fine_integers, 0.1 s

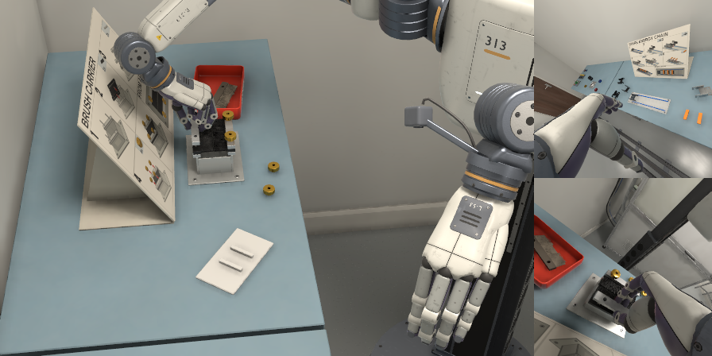R 180 -623 960, -1 1 -100, -59 81 1, 11, tips 15 30 124, 24 56 125, 6 57 125, -10 43 56, -22 42 51. L 629 68 1285, 0 0 -100, -100 0 0, 96, tips 15 12 123, 21 -106 124, 4 -106 125, -13 -107 122, -28 -104 102. Camera 1237 217 1998, -63 -40 -66, -52 85 -1
18041,-62340,95973,9763,-29766,-133,1139,1536,3042,12411,2400,5639,12546,640,5723,12512,-990,4313,5586,-2166,4153,5098,62924,6795,128491,-22227,22201,6,9600,1510,1198,12309,2107,-10565,12424,400,-10620,12530,-1251,-10689,12154,-2811,-10440,10220

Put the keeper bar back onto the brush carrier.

18002,-62432,95774,9763,-29763,-134,0,1699,4322,12072,2255,4956,12306,597,5148,12264,-1002,4341,5564,-2092,4075,5188,62938,6790,128484,-22243,22187,6,9600,1510,1198,12309,2107,-10566,12423,400,-10620,12530,-1251,-10689,12154,-2811,-10440,10220
